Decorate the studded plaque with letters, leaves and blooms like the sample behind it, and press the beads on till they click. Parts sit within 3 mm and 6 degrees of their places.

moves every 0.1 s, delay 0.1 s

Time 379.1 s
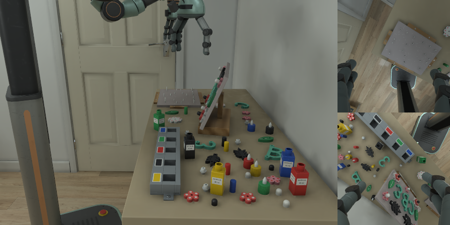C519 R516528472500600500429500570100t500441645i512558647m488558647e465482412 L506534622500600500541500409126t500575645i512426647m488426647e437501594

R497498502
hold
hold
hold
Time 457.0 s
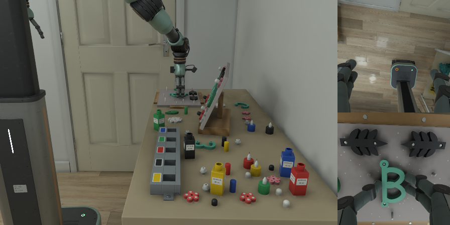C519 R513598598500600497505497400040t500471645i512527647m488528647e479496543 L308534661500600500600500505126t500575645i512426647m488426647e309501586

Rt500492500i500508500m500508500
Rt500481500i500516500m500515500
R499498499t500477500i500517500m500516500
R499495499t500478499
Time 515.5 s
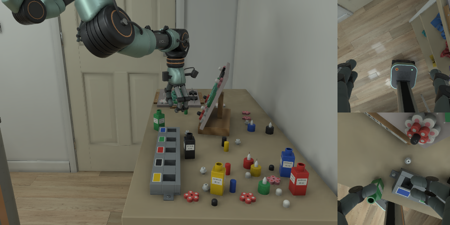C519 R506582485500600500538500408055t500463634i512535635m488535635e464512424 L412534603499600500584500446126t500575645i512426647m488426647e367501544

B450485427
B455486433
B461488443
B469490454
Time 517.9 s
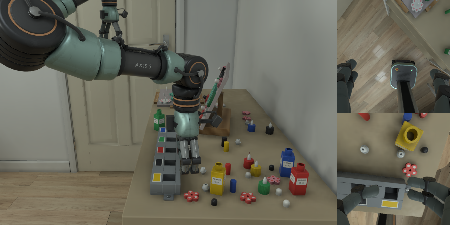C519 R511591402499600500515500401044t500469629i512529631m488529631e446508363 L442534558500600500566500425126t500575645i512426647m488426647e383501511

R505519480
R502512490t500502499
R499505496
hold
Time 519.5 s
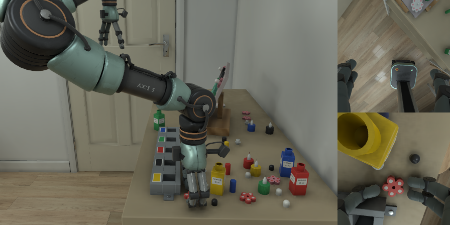C519 R513605395500600500517500401042t500470629i512529631m488529631e448509368 L442534558500600500566500425126t500575645i512426647m488426647e383501511

hold
Rt500505500i500495500m500495500
hold
Ri500495500m500495500
Rt500503500i500495500m500495500
Ri500495500m500495500
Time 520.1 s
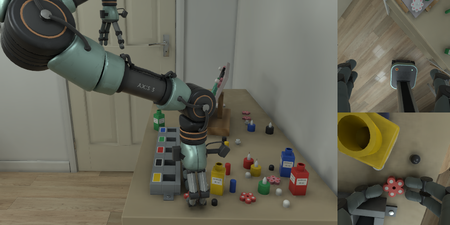C519 R513605395500600500517500401033t500474629i512524631m488524630e448509368 L442534558500600500566500425126t500575645i512426647m488426647e383501511

Rt500502500i500495500m500495500
Rt500498500i500499500m500499500
Rt500501499i500499499
Rt500502499i500498499m500499499
Ri500499499
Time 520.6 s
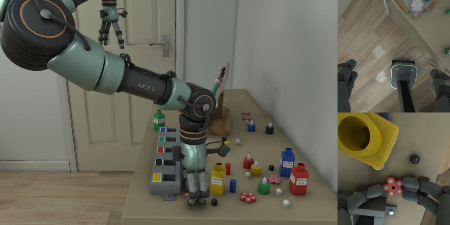C519 R513604395500600500517500401030t500475629i512521631m488521631e448509368 L441534558500600500566500425126t500575645i512426647m488426647e383501511

R499497500t500504499i500497499m500497499
R499493500
R499487500i500496499m500496499
R499479499t500505498
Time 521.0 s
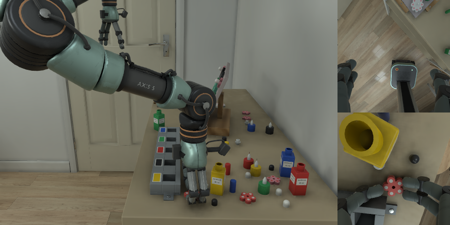C519 R513603395500600500517500401029t500475629i512521631m488521630e448509367 L442534558500600500566500425126t500575645i512426647m488426647e383501511

R497475501i500495499m500495499
R495474506t500506497i500495498m500495498
R489474512500499500500
R483472519
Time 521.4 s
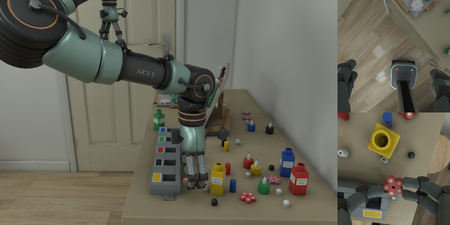C519 R512593397500600500517500401029t500475630i512521631m488521631e447506361 L442534558500600500566500425126t500575645i512426647m488426647e383501511

R478472522
R476476521500499500500
R479483516
R485489511
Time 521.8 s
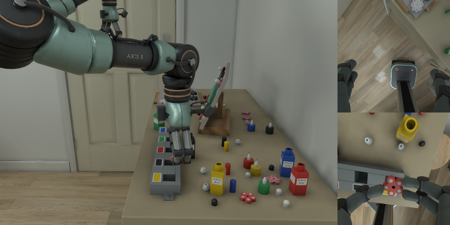C519 R503583406501600500519500402029t500475630i512521631m488521631e443506357 L441534558500600500566500425126t500575645i512426647m488426647e383501511

R491494506
R496497502
hold
hold
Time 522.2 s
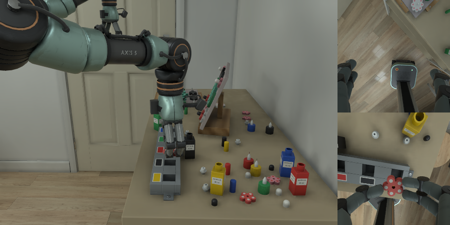C519 R501581407500600500519500402029t500475630i512521631m488521631e441506356 L442534558500600500566500425126t500575645i512426647m488426647e383501511

hold
B501501503
B505503511
B511507522
B518510534
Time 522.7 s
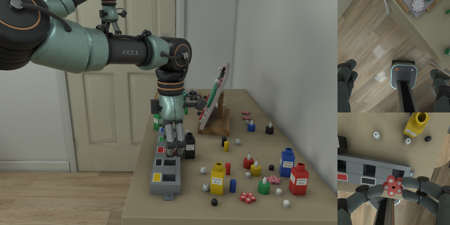C519 R501581409500600500520500402029t500475630i512521631m488521631e443506358 L440533559500600500567500425126t500575645i512426647m488426647e382501512

B524514546
B529517557
B533521566
B535523572
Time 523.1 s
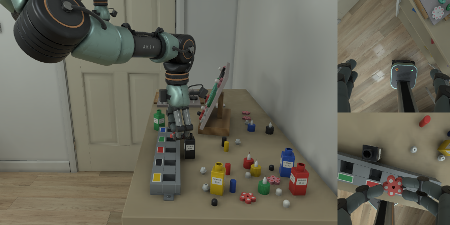C519 R506581436500600500532500405029t500475630i512521631m488521631e454506379 L427534578499600500575500434126t500575645i512426647m488426647e375501524

B538525578
B539526581
B540526581
B539526580
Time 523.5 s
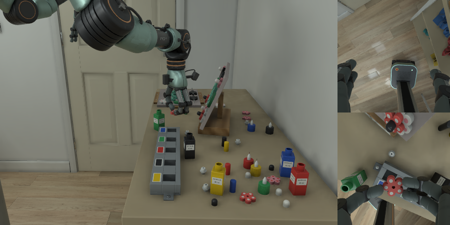C519 R505581485500600500552500414029t500475630i512521631m488521631e467506417 L397534606500600500588500452126t500575645i512426647m488426647e358501542

B538525579
B536524574
B533521568
B529519560
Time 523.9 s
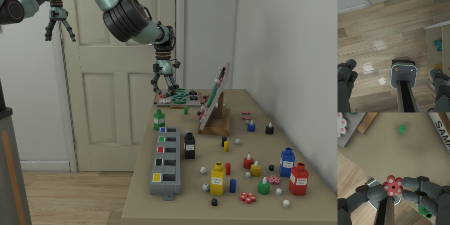C519 R493581534500600500570500428029t500475630i512521631m488521631e471506459 L360534628500600499596500473126t500575645i512426647m488426647e337501556

B525515551
B520512540
B514508528
B507505516
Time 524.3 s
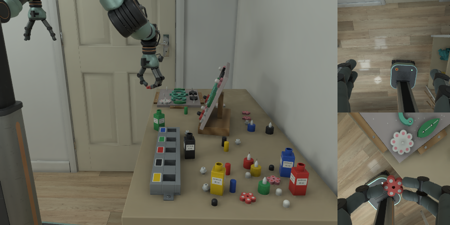C519 R477581567500600500580500440029t500475630i512521631m488521631e468506490 L331534638500600499599500489126t500575645i512426647m488426647e319501563

hold
hold
hold
hold
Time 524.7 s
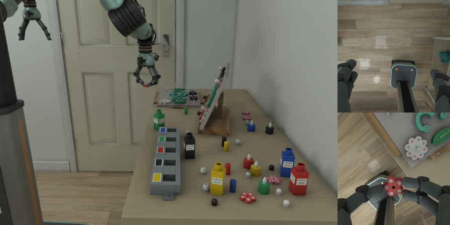C519 R475581570500600500581500442029t500475630i512521631m488521631e468506492 L328534638500600500600500491126t500575645i512426647m488426647e318501564

hold
hold
hold
hold
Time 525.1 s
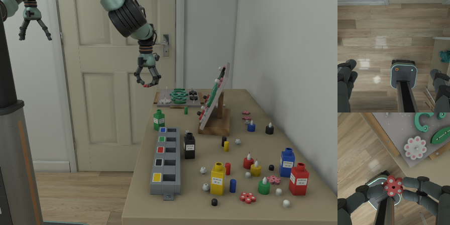C519 R476581570500600500581500442029t500475630i512521631m488521631e467506492 L328534639500600499600500491126t500575645i512426647m488426647e318501564

hold
hold
R503500499500503500500
R509501500500506500500
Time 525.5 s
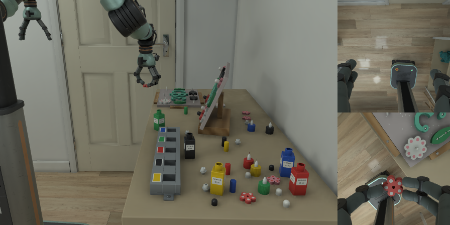C519 R476581570500600500581500442029t500475630i512521631m488521631e468506492 L328534638500600500600500491126t500575645i512426647m488426647e318501564

R519504502500509500500
R527507504500511500500
R534512505500515500500
R536515505500517500500
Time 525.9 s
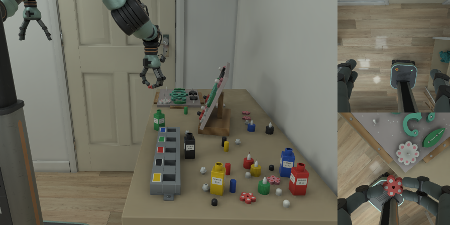C519 R483583571500600500574500433029t500475630i512521631m488521631e470505495 L328534638500600500600500491126t500575645i512426647m488426647e318501564

R529517504500514500500
R519517503500509499500
R508514501501504499500
R501509500
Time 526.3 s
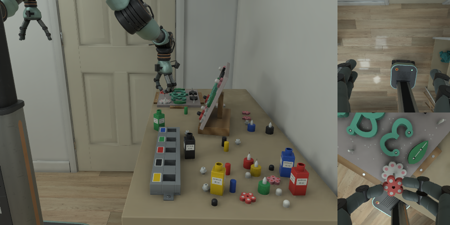C519 R495591573499600499559500420029t500475630i512521631m488521631e470505503 L328534639500600500600500491126t500575645i512426647m488426647e318501564

R499504499
R499501499
hold
hold
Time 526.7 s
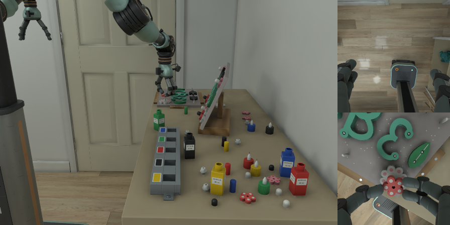C519 R496594573500600500559500419029t500475630i512521631m488521631e469505504 L328534638500600500600500491126t500575645i512426647m488426647e318501564

R499500500
R498501500499500500500
R498502500
R499502499
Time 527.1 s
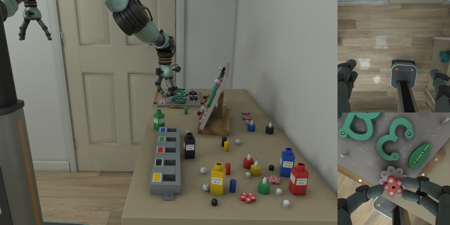C519 R496594573500600500559500419029t500475630i512521631m488521631e469506505 L328534638500600500600500491126t500575645i512426647m488426647e318501564

R500502499
R500501499
R499500499
hold
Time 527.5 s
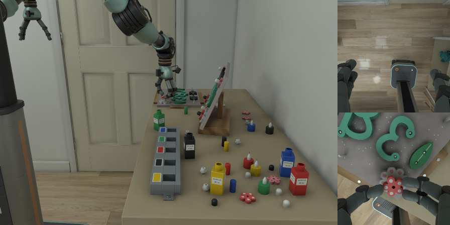C519 R496596574500600499559499419029t500475630i512521631m488521631e468506506 L328534638500600500600500491126t500575645i512426647m488426647e318501564

hold
R499504499
R499509499501500499500
R498508499
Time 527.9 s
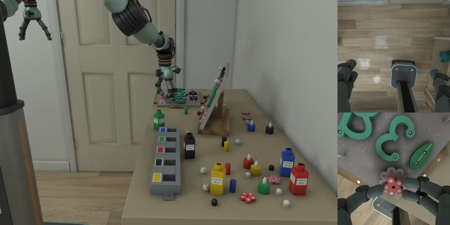C519 R496597573500600499559499419029t500475630i512521631m488521631e468506506 L328534638500600500600500491126t500575645i512426647m488426647e318501564

R499504499
hold
hold
hold
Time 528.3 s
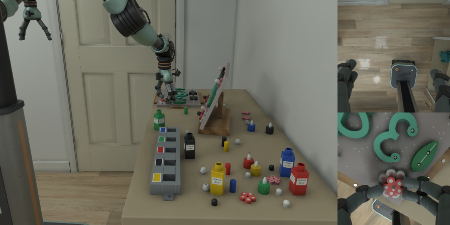C519 R496599573501600500559500419029t500475630i512521631m488521631e467507507 L328534638500600500600500491126t500575645i512426647m488426647e318501564

R499498499t500503499i500497499m500497499
Rt500501500i500499500m500499500
Rt500498500i500502500m500502500
R499498499t500497500i500503500m500503500
Rt500495500i500505500m500505500
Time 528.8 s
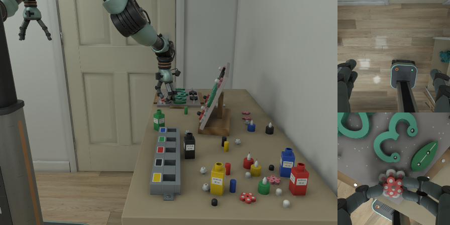C519 R496599573501600500559500419030t500474630i512521631m488521631e467507507 L328534638500600500600500491126t500575645i512426647m488426647e318501564

Rt500497500i500506500m500506500
hold
R499498499
R499494499
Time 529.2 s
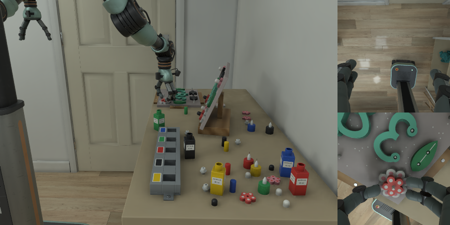C519 R496599573501600500559500419040t500471630i512527631m488527631e467507507 L328534638500600500600500491126t500575645i512426647m488426647e318501564

R499490499500499500500t500501500
R499490499500493500500
R498492497500485500500
R497491495500475500500
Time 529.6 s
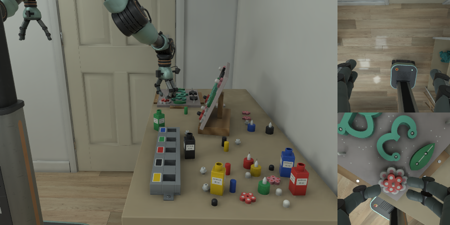C519 R496596573501600500564500423040t500471630i512528631m488528631e468506505 L328534638500600500600500491126t500575645i512426647m488426647e318501564

R496489492500467500500
R494487489500462500500
R493486487500458500500
R493485485500455500500
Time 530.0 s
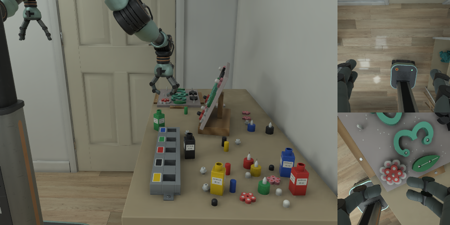C519 R494592570501600500592500462039t500472630i512528631m488528631e470505500 L328534638500600500600500491126t500575645i512426647m488426647e318501564

R492486484500456500500
R492486484500456500500
R492486484499456500500
R492485484499456500500
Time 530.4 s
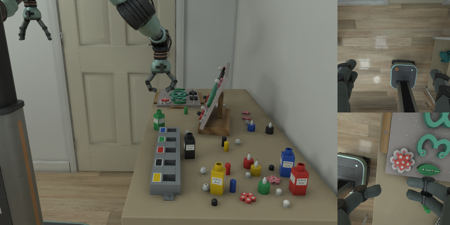C519 R491586564501600501597499525039t500472630i512528631m488528631e475500491 L328534638500600500600500491126t500575645i512426647m488426647e318501564

R492485483500456501500
R492486483500456501500
R492486483500456500500
R492486484500456500500
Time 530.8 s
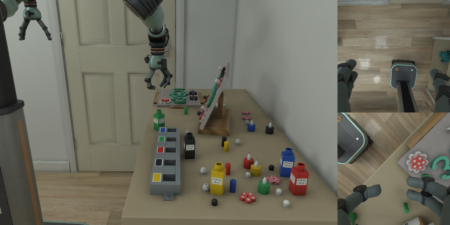C519 R488581557500600500564500577039t500472630i512528631m488528631e480493484 L328534638500600500600500491126t500575645i512426647m488426647e318501564

R492485484499455500500
R492486484499455500500
R493487484500456500500
R494488485500456500500
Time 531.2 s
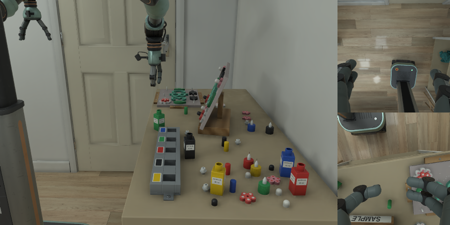C519 R485576551500600500505500600039t500472630i512528631m488528631e487482480 L328534638500600500600500491126t500575645i512426647m488426647e318501564

R494489487500458500500
R495491490500463500500
R496493492500469500500
R497495495500478500500
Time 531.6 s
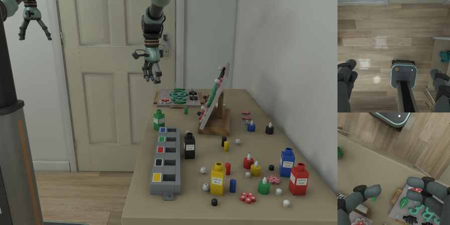C519 R484572546500600500451500587039t500472630i512528631m488528631e494469481 L328534638500600500600500491126t500575645i512426647m488426647e318501564

R498497497500486500500
hold
hold
R499499499500500500500
